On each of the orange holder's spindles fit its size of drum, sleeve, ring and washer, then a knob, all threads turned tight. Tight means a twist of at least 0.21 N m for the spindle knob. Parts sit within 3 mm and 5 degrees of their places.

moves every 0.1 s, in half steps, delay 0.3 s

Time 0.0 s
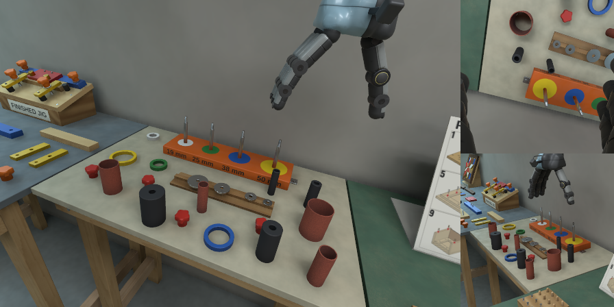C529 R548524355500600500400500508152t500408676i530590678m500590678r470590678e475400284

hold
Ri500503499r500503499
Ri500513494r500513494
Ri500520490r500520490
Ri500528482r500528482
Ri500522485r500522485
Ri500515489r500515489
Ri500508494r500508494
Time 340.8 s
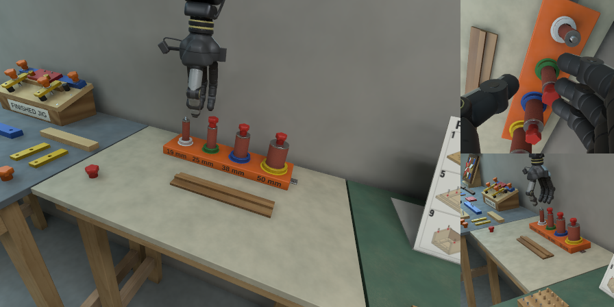C529 R482551405501600500499500600041t500467676i530530678m500531678r470531678e453404323

R434522466496418500500
R436522464496418500500
R436524466498420500500
R436526466498420500500
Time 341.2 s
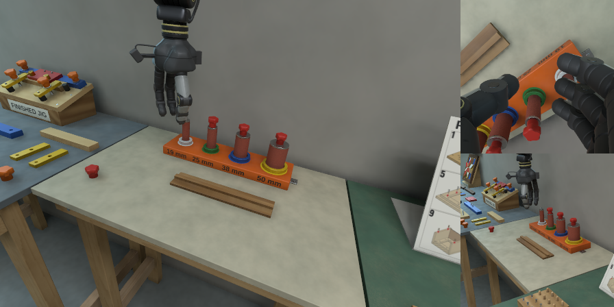C529 R468555398502600500445501583041t500467676i530530678m500531678r470531678e454402319

R436526466498420500500
R436528466498418500500
R435528468498418500500
R436528466498418500500
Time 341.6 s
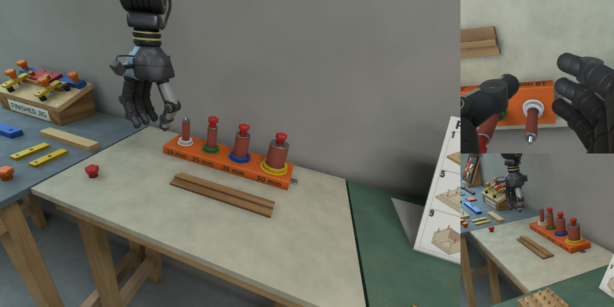C529 R455559391503600500408503540041t500467676i530530678m500531678r470531678e453401317

R437530468500420500500e509508507
R438532466500420500500e509510511
R439532469500418500500e504510517
R437534468500418500500e499512522
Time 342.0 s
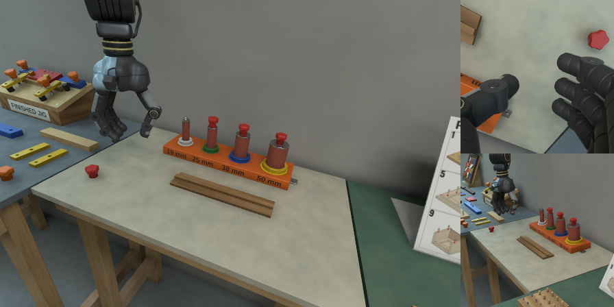C529 R442565385504600500402504483041t500467676i530530678m500531678r470531678e453401318

R441534469500422500500e499514526
R451534474500432500500e499516528
R464530482500444500500e499516526
R479520489500468500500e502512516
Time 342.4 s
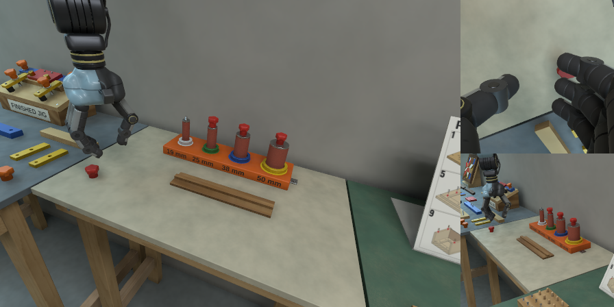C529 R429571378503600503427505432041t500467676i530530678m500531678r470531678e454403322

R493506495500488500500
R500500498
hold
hold
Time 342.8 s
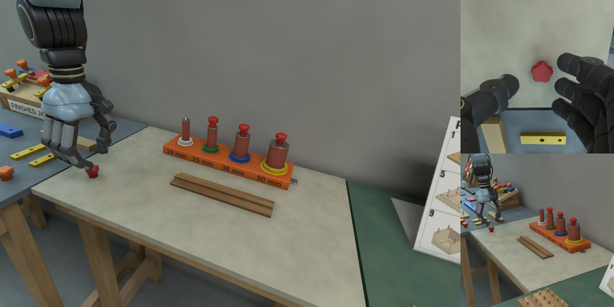C529 R421577374502600504459505409041t500467676i530530678m500531678r470531678e454406327

R498518498
R498534496
R498524498
R500502500
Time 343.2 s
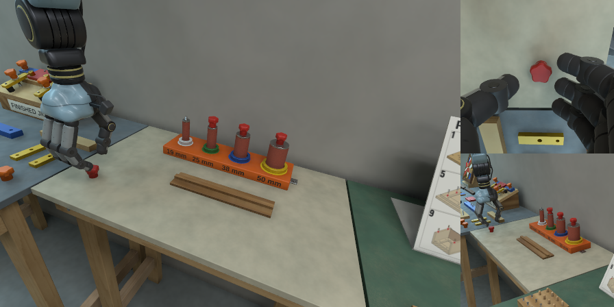C529 R421578374502600504459505409041t500467676i530530678m500531678r470531678e454406327

R500504498
R500524498
R500532502
R500526500
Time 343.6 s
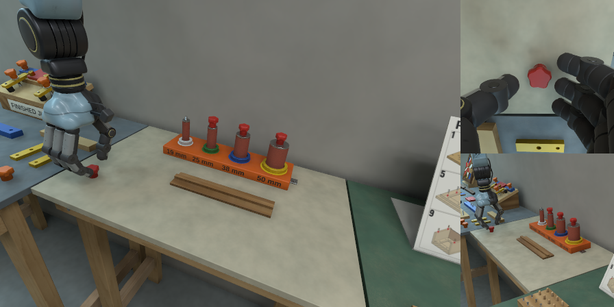C529 R421581373502600504459505409041t500467676i530530678m500531678r470531678e453408330

hold
R500504500
hold
Rt500501500i500499500m500498500r500499500
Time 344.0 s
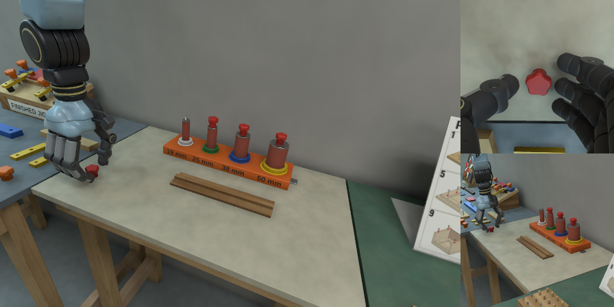C529 R421586373502600504459504409041t500467676i530530678m500531678r470531678e451411335

Rt500505500i500495500m500495500r500495500
R500500500t500508500i500492500m500491500r500492500
Rt500511500i500490500m500490500r500489500
Rt500504500i500495500m500495500r500495500
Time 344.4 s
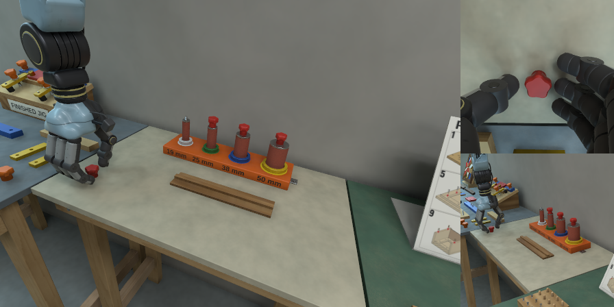C529 R421587373502600504459505409040t500467676i530530678m500530678r470530678e451412335

Rt500499500i500496500m500499500r500495500
Rt500502499i500501500m500497499r500501500
Rt500506498i500499499m500496498r500500499
Rt500509497i500498499m500495498r500499499
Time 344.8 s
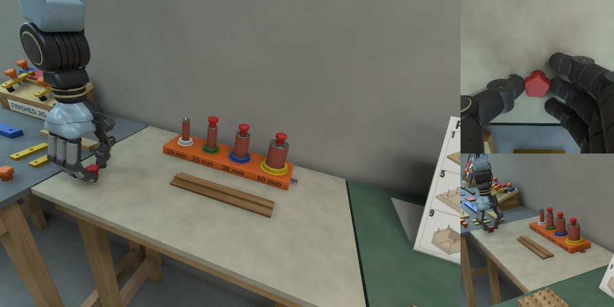C529 R421587373502600504459505409027t500473676i530521678m500524679r470521678e451411335

Rt500508498
Rm500493498
Rt500505499
Ri500499500m500491498r500499500
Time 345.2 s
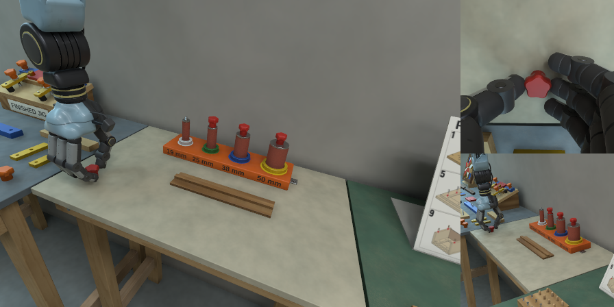C529 R421587373502600504459505409026t500475675i530520677m500524678r470520677e451412335

hold
R500494500
R500486500
R507474507500498500500
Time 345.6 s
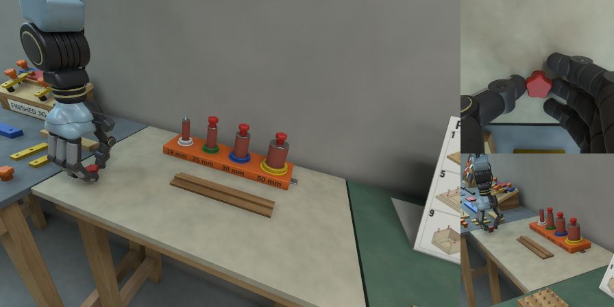C529 R421587373502600504459505409026t500476675i530519677m500525679r470519677e451412335

R522462519500494500500
R538454533500490500500
R553452545498486502500
R562452554498484502500
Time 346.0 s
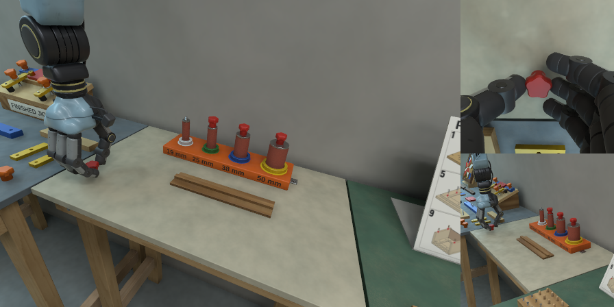C529 R422583374502600504460505408026t500476675i530518677m500525679r470519677e452410333

R569452561498484502500
R573452563498484500500
R575452565498482500500
R577454568498482500500e559528477
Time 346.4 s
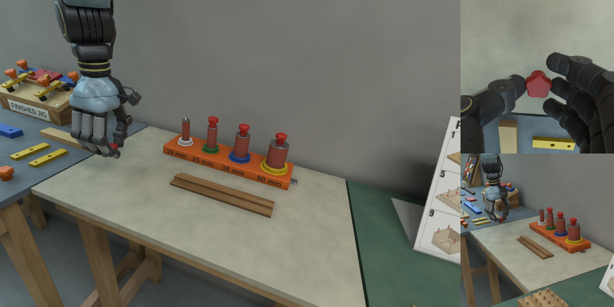C529 R433573384501600504469504405026t500476675i530518677m500525679r470519677e464409324

R577456568498482502500
R577458568498484502500
R577460568498484500500
R575464567500484500500
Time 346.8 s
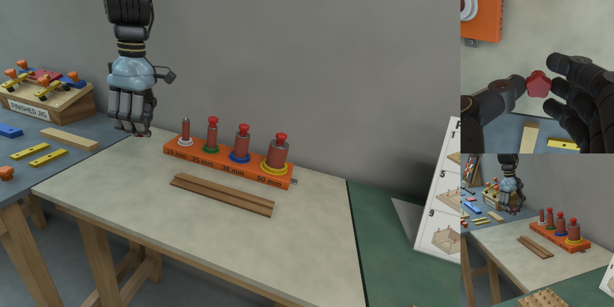C529 R448564397501600502481502402026t500476675i530518677m500525679r470519677e476413317

R573466567500484500500
R566476558498486498500
R551488546498488498500
R531498530500492498500
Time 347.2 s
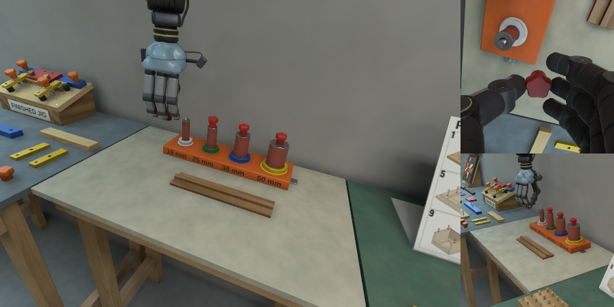C529 R463556411500600501493501400026t500476675i530518677m500525679r470519677e485420317

R514500514
hold
hold
hold
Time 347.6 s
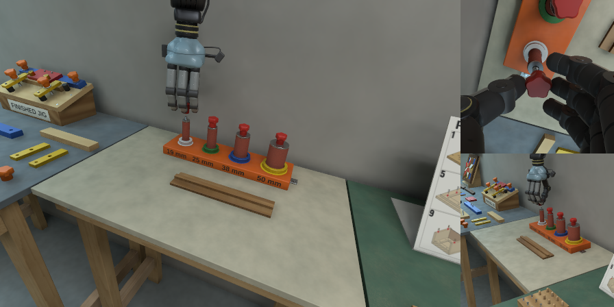C529 R473554419500600500500500400026t500476675i530518677m500524679r470519677e489427320

R500508502
R498516504
R498520504
R500516500
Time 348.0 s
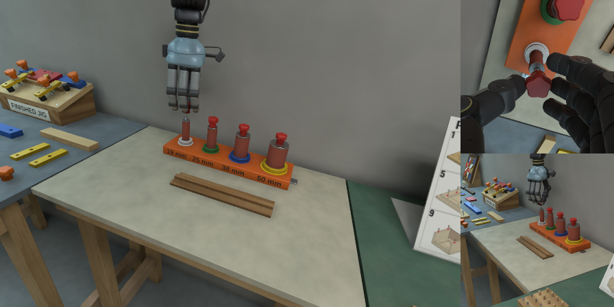C529 R473553419501600500500500400026t500476675i530518677m500525679r470519677e489427320

R500512498
R500510500
R500510500
R500508500
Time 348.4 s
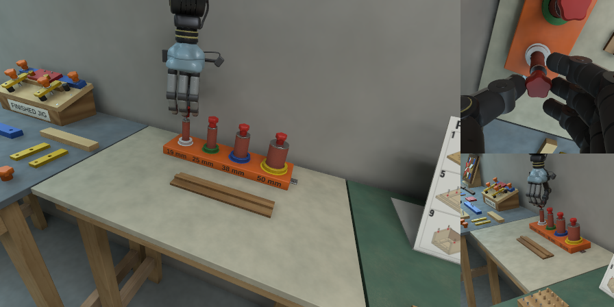C529 R473557420501600500500500400026t500476675i530518677m500525679r470519677e490428321

hold
R500504500
hold
hold
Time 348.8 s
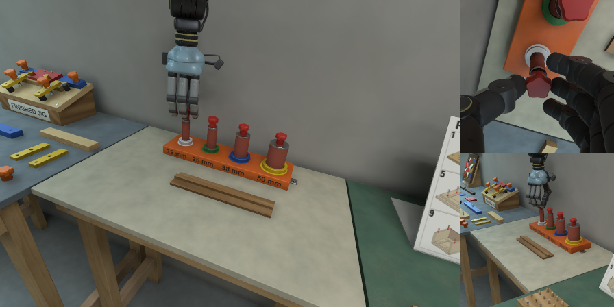C529 R473558420501600500500500400025t500476675i530518677m500525679r470519677e490429322

R500502500500538500500t500508498i500498500m500489497r500497500
R500502500502576500500i500497499m500488496r500497499
R500502500502598500500t500509497
R500502498500602500500r500498499e462474514
R500502500500602500500
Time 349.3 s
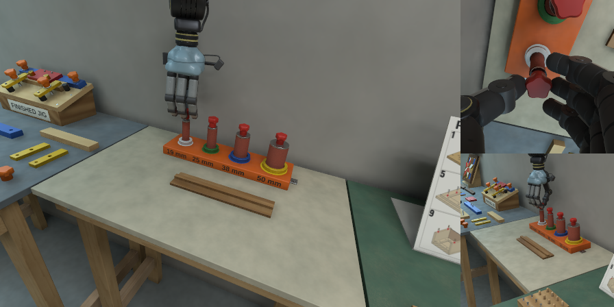C529 R473559420500600500484500401025t500476675i530518677m500524679r470518677e489428322

R500500500500602500500
R498500498502602500500
R498500498502602500500
R498500500502602500500
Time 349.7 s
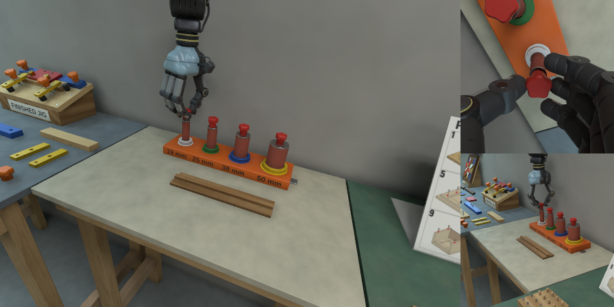C529 R473559420500600500430500429025t500476675i530516676m500524678r470516676e481423325

R498500500500604500500
R496498500500606500500
R496498500500606500500
R496498500502606500500
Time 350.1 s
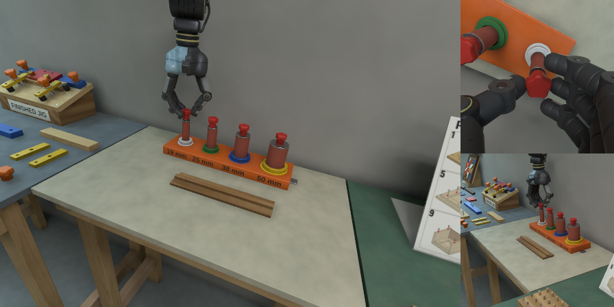C529 R473559419500600501400500501025t500476675i530516676m500524678r470516676e472418328

R496498502502606500500
R498498502500606500500e460490515
R496498502500606500500
R498498502502606500500
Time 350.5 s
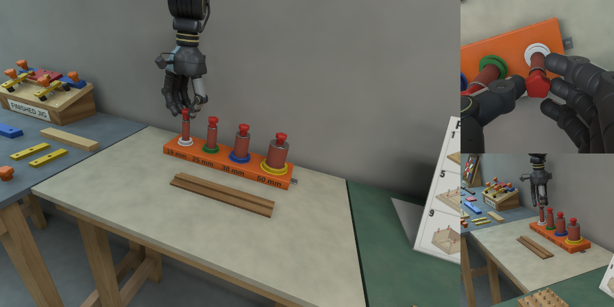C529 R473559419500600501428500569025t500476675i530516676m500524678r470516676e462414331

R496496503502606500500
R496496503502606500500
R498498504500606500500
R498496504502606500500
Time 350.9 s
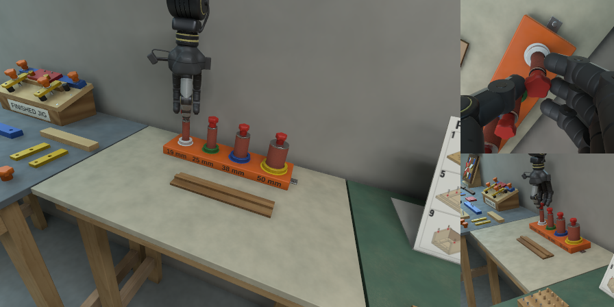C529 R473559419500600500493500600025t500476675i530516676m500524678r470516676e453412335

R498496504502606500500
R498496504502606500500
R497496506502606500500
R497496506502606500500
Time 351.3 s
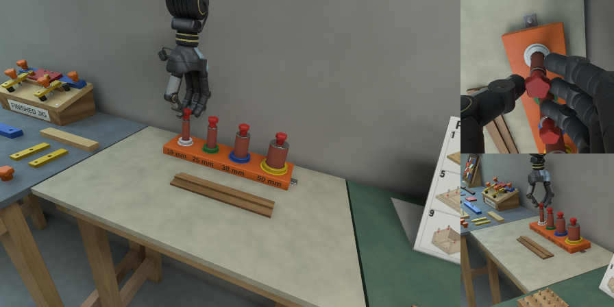C529 R473559419500600500563500578025t500475675i530516676m500524678r470516676e444411338

R498496504500594500500t500507498m500492498
R498496504500556500500t500502500m500498500
R500496504500516500500t500499500i500501500m500500499r500501500
Rm500500499
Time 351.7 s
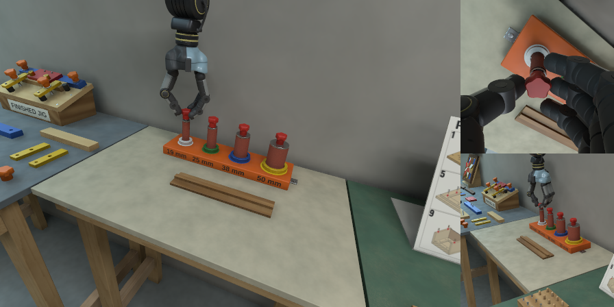C529 R473559419500600500599500515025t500476675i530516676m500524679r470516676e435411342

R500500502500482500500t500498500i500502500m500500499r500502500
R500500500500446500500i500502500m500501500r500502500
R500500498500412500500t500496500i500504500m500504500r500504500
R502500498500396500500t500495500i500509501m500505500r500509501
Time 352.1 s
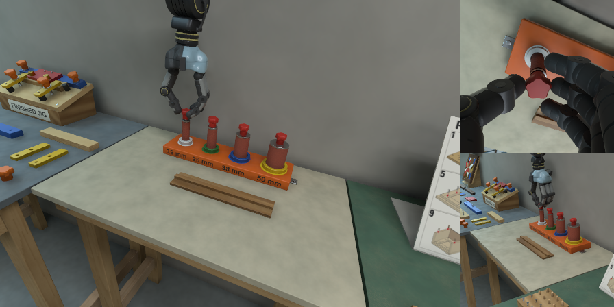C529 R473559419500600500600500501028t500474676i530516676m500526678r470516676e432411343

R500500500500394500500t500496500i500509502m500502500r500509502e549498480
R500500500500394500500i500508501r500508501
R500500498498396500500r500504501
R500502498498396500500
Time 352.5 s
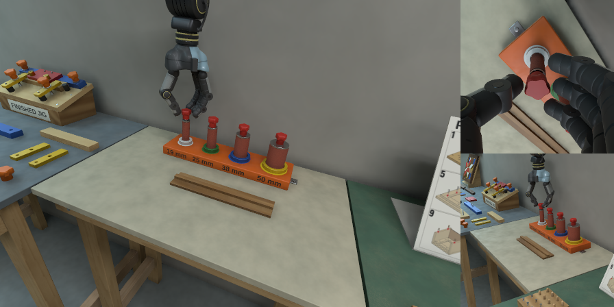C529 R473559419500600500582500557035t500471676i530522677m500529678r470522677e438411341

R500502500500394500500r500501500
R502500500500394500500r500501500
R500498498500394500500e549508480
R498500500500396500500
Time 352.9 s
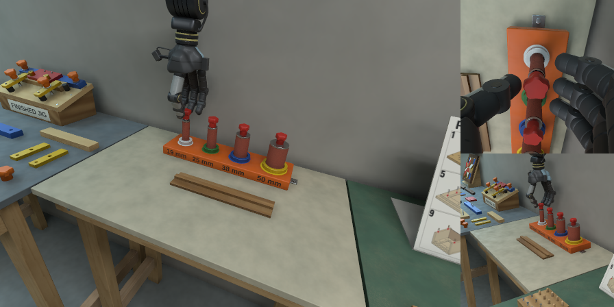C529 R473559419500600500523500597036t500469676i530528677m500529678r470528678e447411337

R500500498500396500500
R502500500498394500500
R500502500498394500500
R500502500500394500500
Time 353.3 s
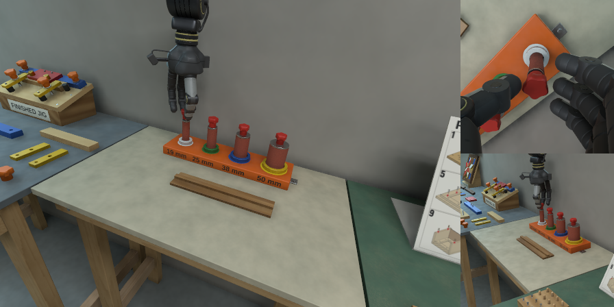C529 R473559419500600500451500587036t500469676i530528677m500529678r470528678e456413333

R500500498500396500500
R500500500500396500500e552520482
R500502500498396500500
R502502500498396500500
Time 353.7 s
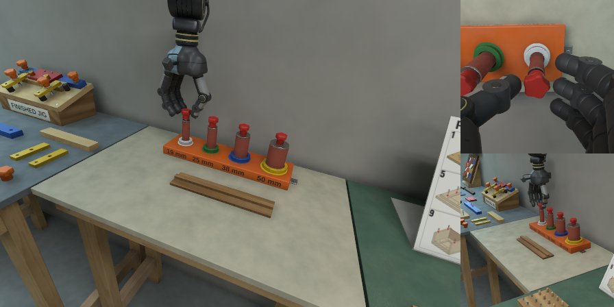C529 R473559419500600500405500530036t500469676i530528677m500529678r470528678e465415330

R500500500500398500500
R498500500500398500500
R498502498500398500500
R500502498498400500500t500501500m500497499r500499500
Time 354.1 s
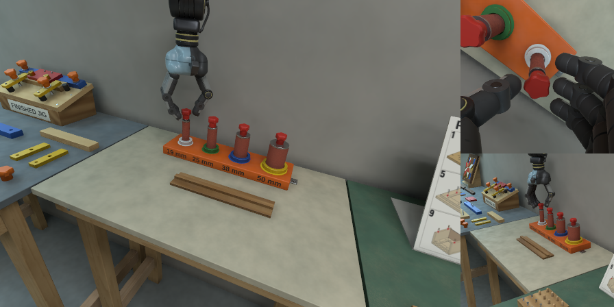C529 R473559419501600500409500459036t500469676i530528677m500529678r470528678e475419327

R500500500498402502500t500505500i500496500m500494499r500496500e548534486
R500500500498402502500i500493500r500492500
R500502500500422500500t500505500i500491500m500496500r500496500
R500500500500460500500t500505500i500496500m500496500r500496500
